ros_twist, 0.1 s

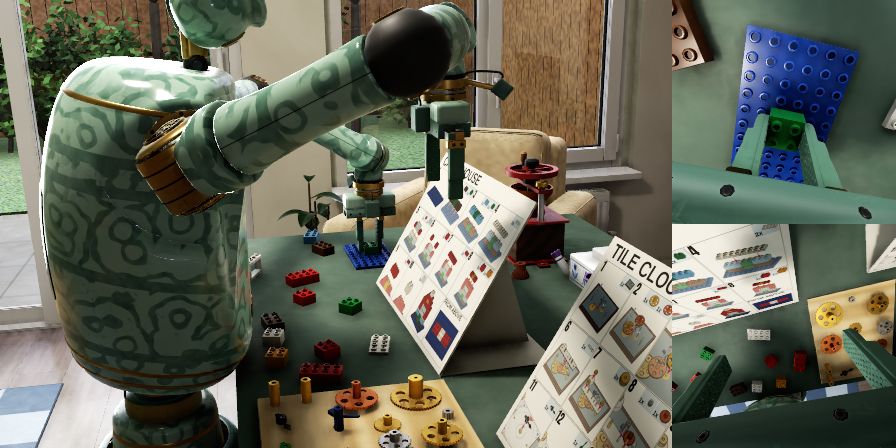R 450 -119 300, 0 0 -100, 0 -100 0, 110. L 437 449 27, -1 1 -100, 100 2 -1, 30. Base. Camera 145 -1202 560, 13 95 -27, 99 -14 -4

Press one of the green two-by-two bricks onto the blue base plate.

right_twist: {linear: {x: 0.000, y: 0.000, z: 0.000}, angular: {x: 0.00, y: 0.00, z: 0.00}}
right_gripper: {position: 0.110}
left_twist: {linear: {x: -0.004, y: 0.002, z: -0.033}, angular: {x: 0.00, y: 0.00, z: 0.00}}
left_gripper: {position: 0.000}
cmd_vel: {linear: {x: 0.000, y: 0.000}, angular: {z: 0.00}}
